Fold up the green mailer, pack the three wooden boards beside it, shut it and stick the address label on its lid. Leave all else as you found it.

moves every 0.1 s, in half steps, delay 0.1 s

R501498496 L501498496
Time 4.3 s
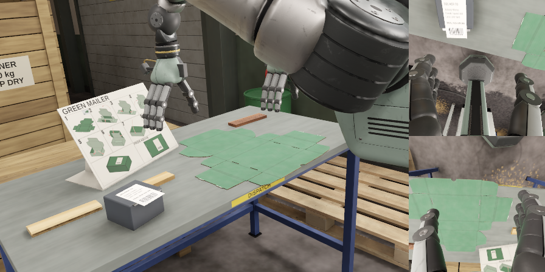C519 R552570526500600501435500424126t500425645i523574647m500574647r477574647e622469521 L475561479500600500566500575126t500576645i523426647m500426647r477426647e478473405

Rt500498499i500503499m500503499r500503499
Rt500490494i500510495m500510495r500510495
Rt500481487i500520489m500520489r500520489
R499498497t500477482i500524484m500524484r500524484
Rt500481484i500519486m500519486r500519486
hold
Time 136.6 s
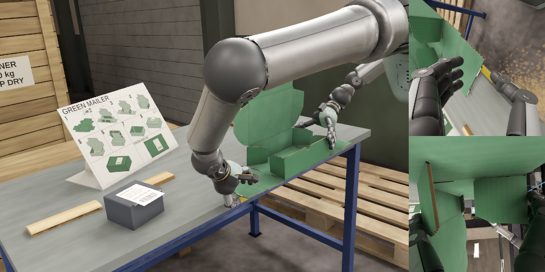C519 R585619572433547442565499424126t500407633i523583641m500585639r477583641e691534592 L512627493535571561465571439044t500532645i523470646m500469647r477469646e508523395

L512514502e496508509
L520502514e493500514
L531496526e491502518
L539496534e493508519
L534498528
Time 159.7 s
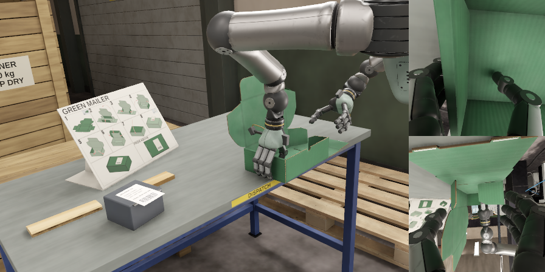C519 R608612592432547443564500424087t500441645i523551646m500546646r477545647e704526590 L544628531494600504574502567055t500535644i523463646m500462647r477463646e511515479

R494500517502500494500t500510499i500488500m500488500r500488500 Lt500516502
R487502519504500495500t500510500i500488500m500488500r500488500 Lt500516502
R482504519504500495500t500511500i500488500m500488500r500488500
R478504518505500493500t500511500i500489500m500495500r500495500
R480502518505500493500t500510500i500490500m500495500r500495500
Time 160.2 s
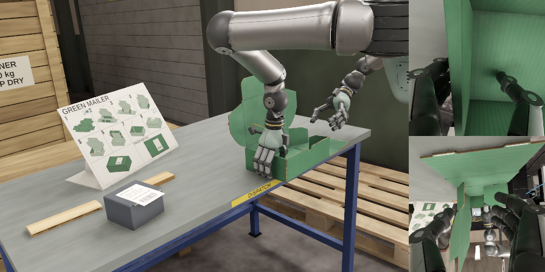C519 R605613598435551444564499424056t500455645i523533647m500529647r477528647e698525592 L544628531494600504574501567064t500544645i523463646m500462647r477463646e511515479

R480502518505500493500t500511500i500495500m500496500 Lt500506500
R480504518503500493500t500511500i500496500 Lt500504500
R478504518505500493500t500512500 Lt500501500
R478502518505500493500t500505499i500495499m500496499r500496499 Lt500499500
R480502518505500493500t500501500i500499500m500499500r500499500 Lt500497501
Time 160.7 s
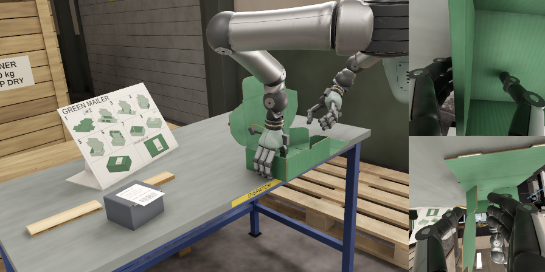C519 R600615604438557446564498424037t500470645i523525647m500525646r477525647e690524594 L544628532494600504574501567068t500548645i523463646m500462647r477463646e511515479

R480502518505500493500t500502500m500501500 Lt500496501
R480504518505500493500t500506499i500498500m500499500r500499500 Lt500495501
R478504518505500493500t500514496i500494498m500494498r500494498 Lt500494501
R478504518505500493500t500501500i500501500m500501500r500501500 Lt500493500
R480504518504500495500t500498501 Lt500492500
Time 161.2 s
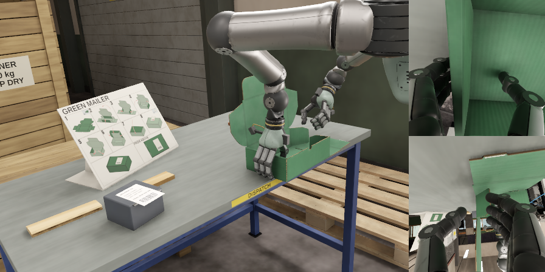C519 R594617610442563448564496424024t500478643i523521645m500521645r477521646e681524594 L544628532495600505574501567066t500546645i523463646m500462647r477463646e511515479

R480502518504500495500 Lt500491500
R479502516505502493500 Lt500490500
R479502516505502493500 Lt500490500
R482504515503500493500 Lt500489500
R485502511502500494500 Lt500488500
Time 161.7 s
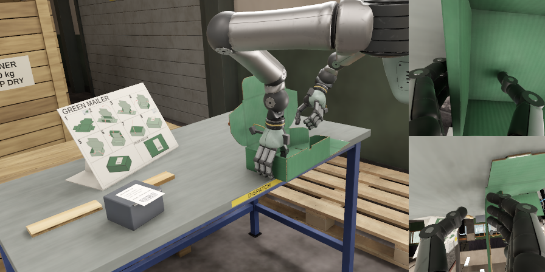C519 R590618615445568451564496423032t500474645i523524646m500524646r477524647e671525594 L545628532495600505574501567064t500544645i523463646m500462647r477463646e511515480

R489500507503500497500
R495498502 Lt500487499
Lt500489499
hold
hold
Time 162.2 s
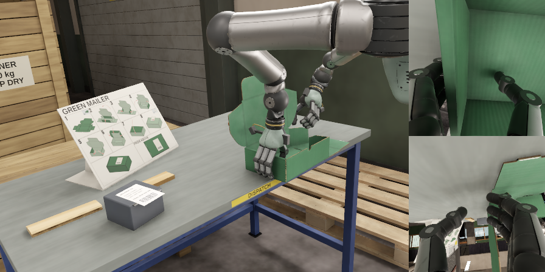C519 R588618617447569451564495423032t500474645i523524646m500524646r477524647e669525594 L544628532494600505574501567057t500537645i523463646m500462647r477463646e511515480

Lt500495500
R499498497
Lt500498501
R493502491504500501500 Lt500499501
R485504484507500505500 Lt500500501
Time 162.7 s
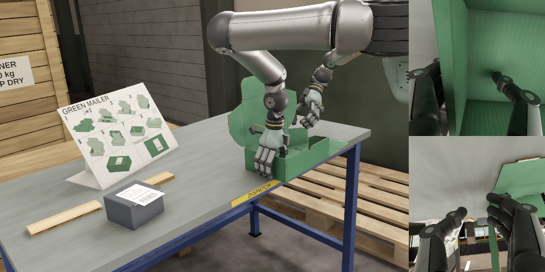C519 R587619616447570452564496423032t500474645i523524646m500524646r477524647e669525594 L544628532494600504574501567055t500535644i523463646m500462647r477463646e511515480

R475506469508500507500 Lt500501501
R466510453 Lt500502501
R465512451503500503500 Lt500503501
R472508460 Lt500503501
R487504467499498502500 Lt500504501
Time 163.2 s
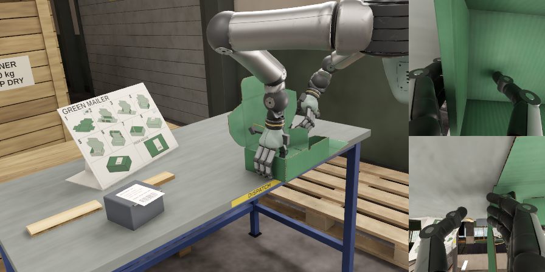C519 R579621607444569455564502423032t500474645i523524646m500524646r477524647e671526594 L544628532494600504574501567056t500536645i523463646m500462647r477463646e511515480

R500502470495496502500 Lt500504501
R507502464492488505500t500501500r500499500 Lt500505501
R506502451488478510500t500504499i500498500m500498500r500498500
R495504445484472513500t500501500i500500501m500500501r500499500 Lt500506501
R480506445482470513500m500499500r500501500
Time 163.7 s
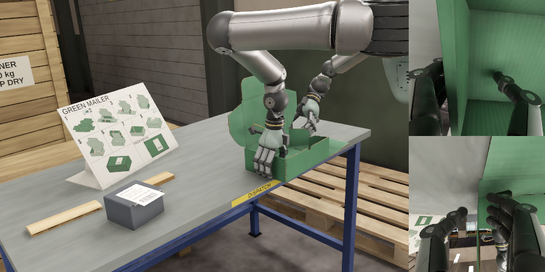C519 R579622595447561441575501433030t500476644i523524647m500524646r477521646e669530593 L544628532494600504574502567057t500537644i523463646m500462647r477463646e511515479

R473504453486474510500 Lt500507501
R475500465491482507500i500499500r500502501 Lt500507502
R479500475494496504500i500498499 Lt500507502
R483500483497508501500t500504499i500496499m500498500r500498500 Lt500507502
R483500487500514500500t500505499 Lt500507501
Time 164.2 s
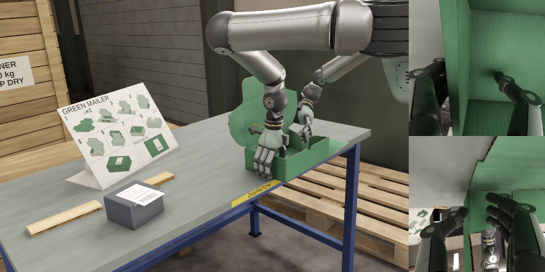C519 R573623587451552431581500442029t500476644i523522646m500523646r477523647e660535591 L544628531494600504574501567058t500538645i523463646m500462647r477463646e511515479

R486498491500514500500
R488498493500514500500 Lt500508501
R487498495502512501500t500503500i500498500m500498500r500497500
R491498496500510500500
R491498496500510500500t500502500i500498500m500498500r500497500 Lt500509501
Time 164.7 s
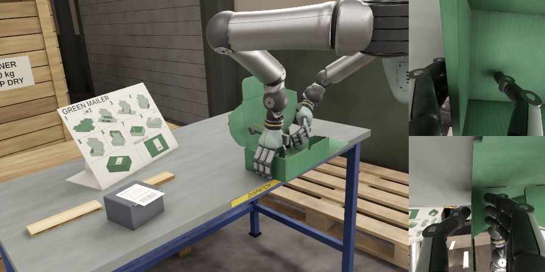C519 R569623585443552437574500433021t500481644i523519646m500520646r477520646e666536592 L544628531494600504574502567058t500538645i523463646m500462647r477463646e511515479

R493500497500508500500t500502500i500498500m500497500r500496500
Rt500502500i500498500 Lt500509501
R501498498500504500500t500503499i500497499m500497499r500496499 L503512497497502503500
R506498496500506500500t500504499i500497499m500497499r500496499 L501512496497506503500t500509501
R508498495500506500500t500505499i500496500r500496499 L501510498497506503500t500510501
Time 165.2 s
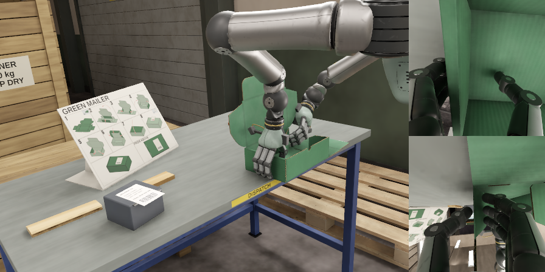C519 R569623585439552440570500429015t500484643i523516646m500517646r477517646e669537592 L543628531494600505576501566059t500539645i523463646m500462647r477463646e511514479

R510498495500506500500t500505499i500497500m500497500r500496499 L501510498497506503500
R510500495500506500500t500506498i500497500m500497500r500496499 L503510499497506503500
R508500495500504500500t500507498i500497499m500497500r500495499 L501510498497504503500
Rt500508497i500497499m500497499r500494498 L501512496497502503500t500506501
R501498496i500497499m500497499r500494498
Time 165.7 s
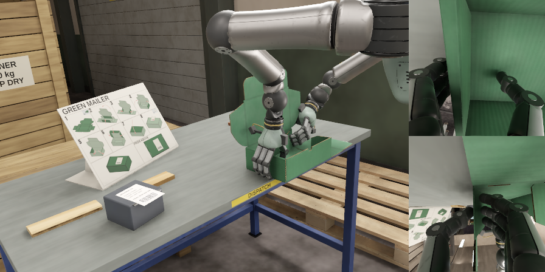C519 R571623585437553443567500426007t500488643i523512645m500513645r477514646e673537592 L544628532495600504578501562062t500543645i523463646m500462647r477463646e511514479

Rt500508497i500497499m500496499r500494498 Lt500504500
Rt500508497i500497499
Rt500508497i500496499m500496499r500495499 Lt500502501
Rt500508497i500495499 L499510497
R501498498t500504499i500498500m500498500r500498500 Lt500501501
R501498503500498500500t500501500i500501500m500499500r500500499 Lt500501501
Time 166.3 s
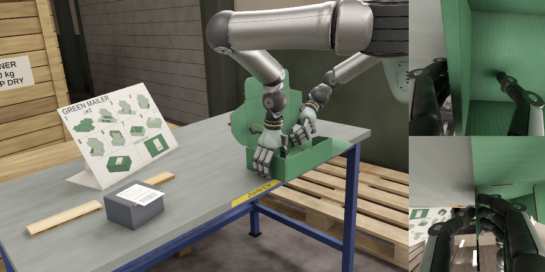C519 R571623585437553443567500426002t500490642i523510645m500510645r477511645e673537592 L544628532495600504578501562062t500542645i523463646m500462647r477463646e511514479

R501498503500494500500t500500499m500501500
R504500501500492500500t500501499i500499499m500499499r500499499 Lt500500501
R508500501500492500500i500499499m500500499
R509498504502492501500t500501499i500500499r500500501 Lt500499501
R510498502500492500500t500498499i500504500m500504500r500504500
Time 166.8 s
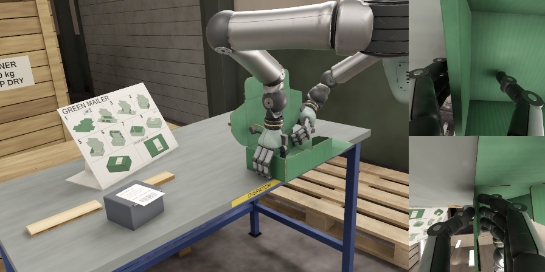C519 R572623585440552439572500430005t500488643i523510645m500511645r477512645e670536592 L544628532495600504579501562062t500542645i523463646m500462647r477463646e511514479

R512500502500490500500t500496500i500505501m500504501r500505500 Lt500498501
R514500503500488500500i500505501m500504501r500505500
R515500506500486500500t500496500m500503501r500504500
R520498514503492499500t500494500i500505501m500505501r500506500 Lt500498500
R530496522506502496500t500491501i500508501m500507501r500508500
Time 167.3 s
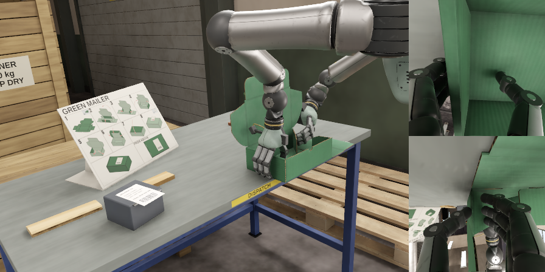C519 R576623587447552433579500438017t500481644i523516645m500516646r477519646e667534592 L544628532495600505579501562061t500541645i523463646m500462647r477463646e511514479

R549494533507510492500m500507501r500505501
R569492545509512493500t500497501i500504501m500504500r500500501 L498510495t500498500
R578490544502518490500t500497501i500505501m500505501r500501501
R576488531491528484500t500494500i500507500m500507500r500505500e571482503 Lt500497501
R570488511475542476500t500494500i500507500m500507500r500506500e584490493
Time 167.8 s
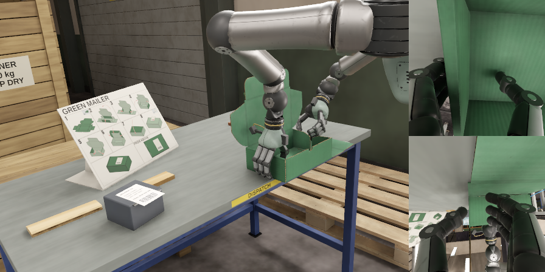C519 R592621597444559442570497428032t500474645i523524647m500524647r477525647e684528594 L544628532495600504578501562060t500540645i523463646m500462647r477463646e511514479

R562490493463558469500t500495500i500505500e595502486
R560490482454566464500
R559488479453568461500
R556488481455566462500m500501500
R556488481452568463500
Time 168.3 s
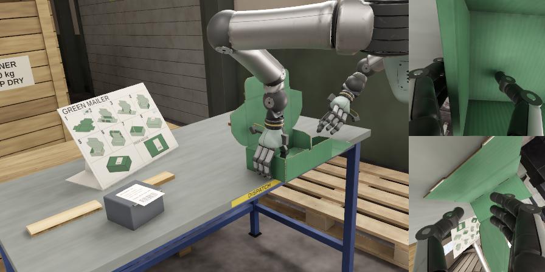C519 R610619595433559456514451414044t500469645i523530647m500530647r477530647e712528587 L544628532495600505578501562060t500540645i523463646m500462647r477463646e511514480

R559488479452570463500
R556488481454568464500
R556492482454564464500
R553498484456562464500 Lt500497500
R543510488467548475500
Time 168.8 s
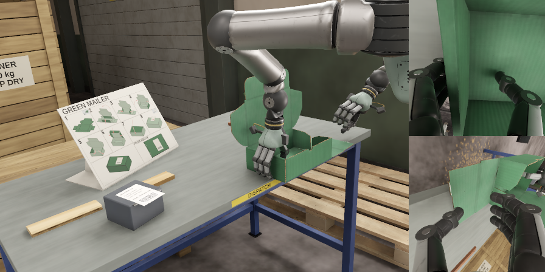C519 R626616591431567473447428456044t500468645i523530647m500530647r477530647e731523576 L544628532495600505578501562060t500540645i523463646m500462647r477463646e511514479

R527522495481528487500
R513520499492512493500
hold
hold
hold
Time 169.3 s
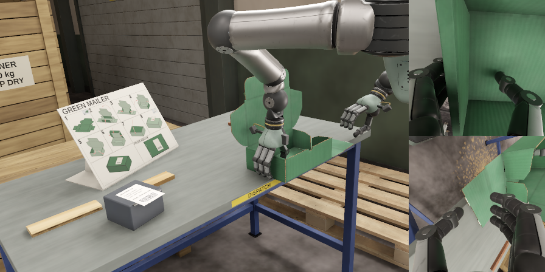C519 R631620590433571477433429476044t500468645i523530647m500530647r477530647e732523575 L544628532495600504578501562060t500540645i523463646m500462647r477463646e511514480

hold
hold
R496500499
hold
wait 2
R501508496
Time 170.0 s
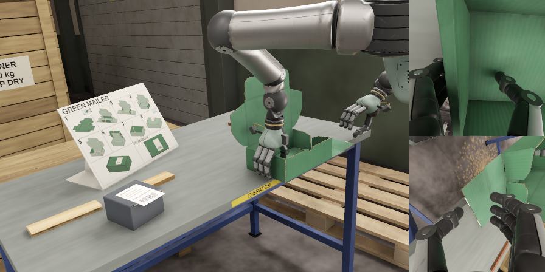C519 R630620590433571477433429476044t500468645i523530647m500530647r477530647e732524575 L544628532495600505578501562060t500540645i523463646m500462647r477463646e511514480

R502520494
R500532494
R500538494498500499500
R500534494
R498524493
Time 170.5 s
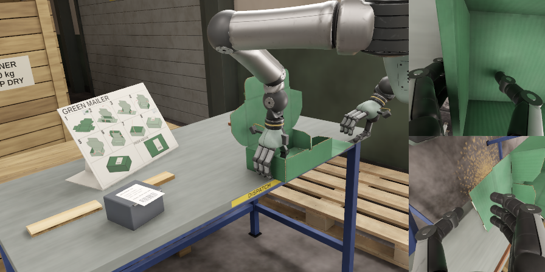C519 R631628589434571476433429477044t500468645i523530647m500530647r477530647e729527577 L544628532495600505578501562060t500540645i523463646m500462647r477463646e511514480

R490512488
R481502482e488500508
R469496474
R461496466
R465498468
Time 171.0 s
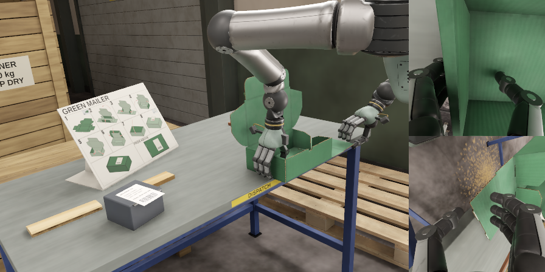C519 R626630585434571476433429477044t500468645i523530647m500530647r477530647e726528579 L544628532495600505578501562060t500540645i523463646m500462647r477463646e511514480

R476494478t500498500i500502500m500502500r500502500
R488480487501494503500t500497500i500503500r500503500
R498466495504486506500t500497500m500502500
R505458493519468511500 Lt500497501
R509460486536452518500t500498500
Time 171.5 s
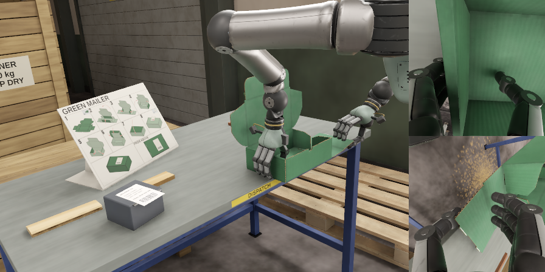C519 R622625581433570473438428469049t500466645i523532647m500532647r477532647e727527579 L544628532495600504578501562060t500540645i523463646m500462647r477463646e511514480

R510472480551442523500
R508480478562438528500
R509484476568434530500
R507482475566434529500t500500501
R502476477564432528500t500501501
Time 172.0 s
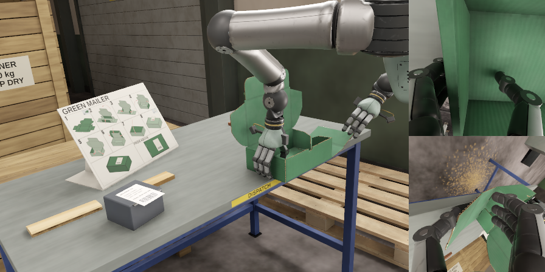C519 R625619575433569473488454412051t500464645i523533647m500532647r477533647e732524575 L544628532495600505578501562060t500540645i523463646m500462647r477463646e511514479

R494470481564428528500t500501500 Lt500497500
R485468484560428527500t500505499i500498500m500498500r500498500
R475470486560428527500t500509498i500495499m500495499r500495499
R467476492560428529500t500516497i500491499m500491499r500491499e472496524
R460480498560426529500t500518495i500490498m500490498r500490498
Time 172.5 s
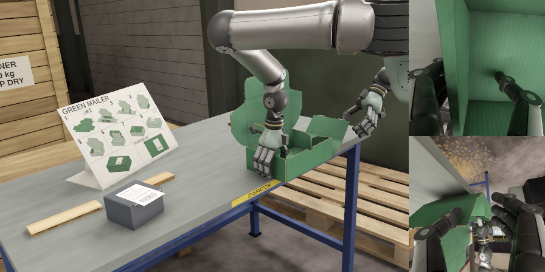C519 R622611571435569469554514417043t500469644i523530646m500529646r477530646e730522576 L544628532495600505578501562059t500539645i523463646m500462647r477463646e511514480

R460486504559426531500t500497502i500502501m500502501r500502501
R461494507559428531500i500504501m500504501r500504501
R458496510560430533500t500487504
R453498510559430535500i500501500m500501500r500501500
R452498510559432535500
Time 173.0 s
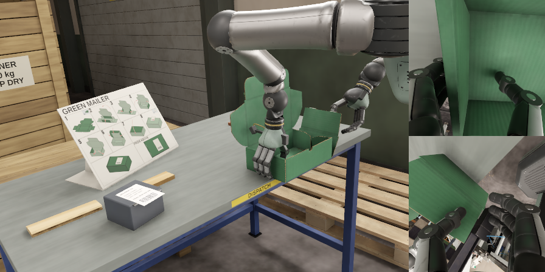C519 R610609573438570465577564491040t500470645i523528646m500528646r477528646e719523584 L544628532495600505578501562059t500540645i523463646m500462647r477463646e511514480

R450496507558434532500
R456496505550446527500
R465496502535462520500t500498500e467494515
R479498499519480511500t500499500
Rt500500499
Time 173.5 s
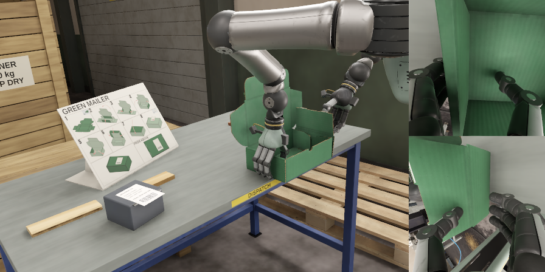C519 R599608575438570465548569554043t500467646i523528646m500528646r477528646e710522588 L544628532495600505578501562059t500540645i523463646m500462647r477463646e511514479

R501500498500500500500t500501499
hold
Rt500501500
Rt500501500
R497498497t500501500
R492496493t500501500
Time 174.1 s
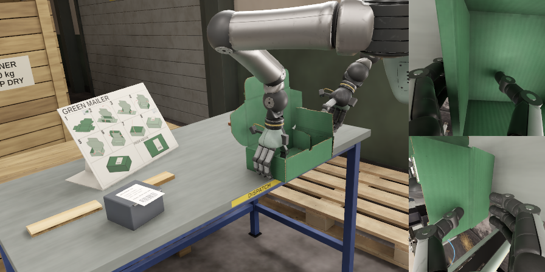C519 R599608575438570465547569554041t500469645i523528646m500528646r477528646e710522588 L544628532495600505578501562060t500540645i523463646m500462647r477463646e511514480

R486494486t500501500
R480490480
R477490476
R475498476
R475508476t500500501i500499500m500499500r500499500
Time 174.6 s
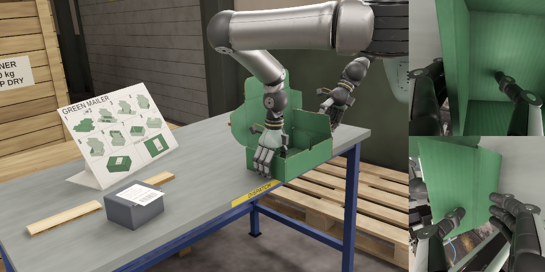C519 R595607572438570465547569554038t500472644i523528646m500528646r477528646e707523589 L544628532495600505578501562059t500540645i523463646m500462647r477463646e511514480

R478520479503500499500t500501500
R482528480503500497500t500504500i500497500m500497500r500497500
R487530484509502488500t500510497i500494499m500494499r500494499
R492530488516504480500t500515495i500492498m500492498r500492498 Lt500498500
R495524490520506475500t500514496
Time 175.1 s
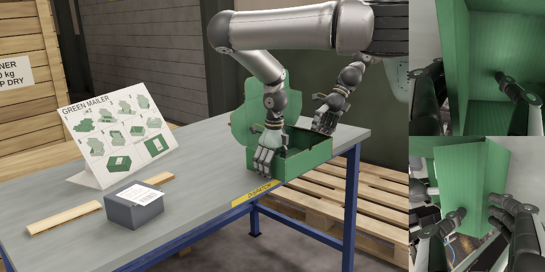C519 R590612567441574468551565557030t500476644i523524646m500524646r477524646e699525592 L544628532495600505578501562059t500540645i523463646m500462647r477463646e511514480

R498518493523506472500t500495502i500502501m500503501r500502501
R498514495520506475500t500492503i500505502m500505502r500505502e442482512 Lt500497501
R498512495516504480500t500491503r500504502e445484509
R500508496515504482500t500494503i500501501m500501501r500501501e452486508
R500510496515504482500t500498501i500499500m500499500r500499500e443490504
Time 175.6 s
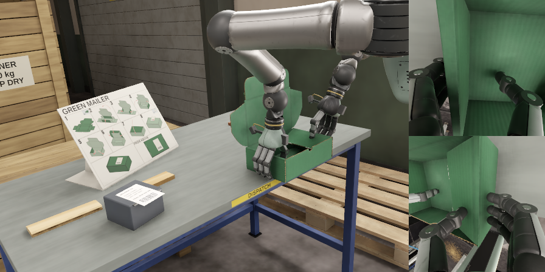C519 R589616566456589484565543563035t500473645i523525647m500525647r477525647e685521594 L544628532495600505578501562060t500540645i523463646m500462647r477463646e511514480

R498514493520504475500t500504499r500498499
R498518493525506469500t500508498i500497499m500497499r500497499
R498520493528508466500
R498520495528508466500
R500522496530508466500
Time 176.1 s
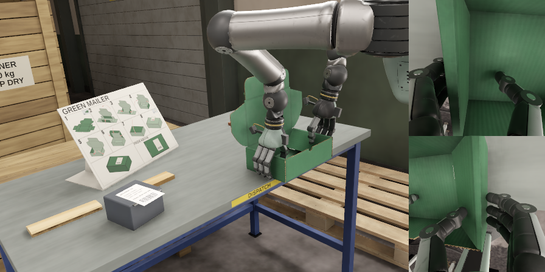C519 R589619565479598504575513565029t500476644i523523646m500523646r477522646e659517593 L544628532495600505578501562060t500540645i523463646m500462647r477463646e511514480

R501522498530506466500
R502518501523506472500t500504499i500498500m500498500r500498500e390486457
R502514501516506480500e416480462 Lt500497500
R501514503511502487500r500498500e444492473
R501516503507500494500i500499500m500499500
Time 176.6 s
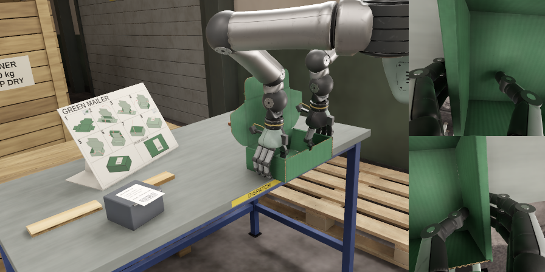C519 R589624565503597524578483560024t500479643i523521646m500521646r477521646e634514584 L544628532495600505578501562060t500541645i523463646m500462647r477463646e511514480

R505512504503500497500 Lt500496500
hold
L498510495496500505500t500495500
R507506505498500499500
R507506505493498508500
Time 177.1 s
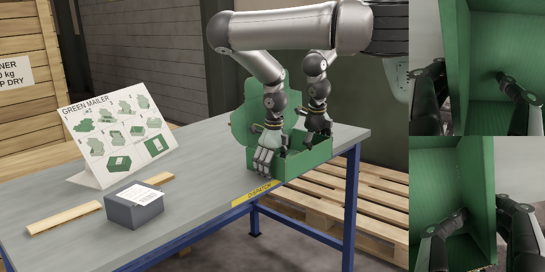C519 R588625565504597526578481560024t500479643i523521646m500521646r477520646e633514583 L544628532495600505578501562060t500541645i523463646m500462647r477463646e511514480

R509504505486498516500 Lt500495500
R511502506482496519500
R511500504482496519500 Lt500494500
R509500504484496520500
R509500504483494522500t500505499i500499500m500499500r500499500
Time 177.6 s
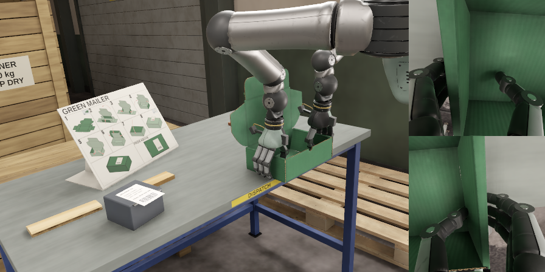C519 R589625566489599513577501563026t500477644i523520646m500520646r477520646e651515591 L544628532495600505579501562060t500540645i523463646m500462647r477463646e511514480

R509498504482494521500t500507499i500498500m500498500r500498500
R509498504482496521500t500508498r500498499
R509498504486496516500t500509497i500498499m500498499r500497499
R509498505491496514500t500510497i500497499m500497499r500497499
R509498505495498509500t500511496
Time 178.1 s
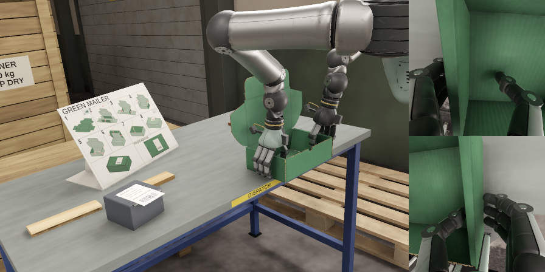C519 R590625566472596498572523565023t500477645i523518645m500518645r477517645e670518595 L544628532495600505579501562060t500540645i523463646m500462647r477463646e511514480

R509498505496500505500t500512497i500498500m500498500r500498500
R509498505t500513496i500498500m500498500r500498500
R508498507503500499500t500514495i500497499m500497499r500497499 Lt500494501
Rt500515494
Rt500516494i500497499m500497499r500497499
